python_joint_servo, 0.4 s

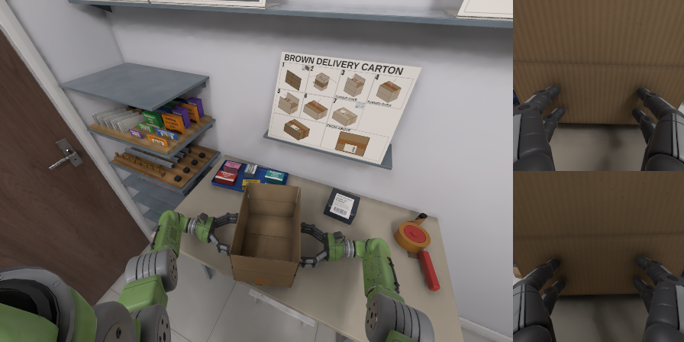R joints 15 11 37 18 124 -129 19, 506 -66 82, -3 99 -10, 100 3 3, 111, tips 18 -64 147, 18 63 147, -18 63 147, -18 -61 147. L joints 28 17 33 15 129 -142 24, 501 162 83, 4 -99 -10, -100 -4 -2, 111, tips 18 63 147, 18 -64 147, -18 -61 148, -18 63 147. Torso joints 781. Base. Camera 117 16 783, 72 14 -68, 19 -98 0
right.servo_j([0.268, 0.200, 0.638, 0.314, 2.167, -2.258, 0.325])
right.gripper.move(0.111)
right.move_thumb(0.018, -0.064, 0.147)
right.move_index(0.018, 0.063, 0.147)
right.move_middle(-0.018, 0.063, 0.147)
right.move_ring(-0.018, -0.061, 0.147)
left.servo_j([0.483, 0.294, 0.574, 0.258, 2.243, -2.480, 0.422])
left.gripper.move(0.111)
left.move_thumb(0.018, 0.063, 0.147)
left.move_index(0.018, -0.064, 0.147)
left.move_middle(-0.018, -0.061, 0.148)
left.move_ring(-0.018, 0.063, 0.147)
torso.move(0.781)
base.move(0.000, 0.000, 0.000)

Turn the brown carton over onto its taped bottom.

right.servo_j([0.301, 0.038, 0.876, 0.432, 1.983, -2.263, 0.476])
right.gripper.move(0.108)
right.move_thumb(0.018, -0.063, 0.146)
right.move_index(0.018, 0.061, 0.147)
right.move_middle(-0.018, 0.062, 0.146)
right.move_ring(-0.018, -0.062, 0.146)
left.servo_j([0.507, 0.118, 0.829, 0.388, 2.070, -2.478, 0.552])
left.gripper.move(0.103)
left.move_thumb(0.019, 0.062, 0.147)
left.move_index(0.018, -0.057, 0.148)
left.move_middle(-0.018, -0.063, 0.146)
left.move_ring(-0.018, 0.063, 0.146)
base.move(0.000, 0.000, 0.001)
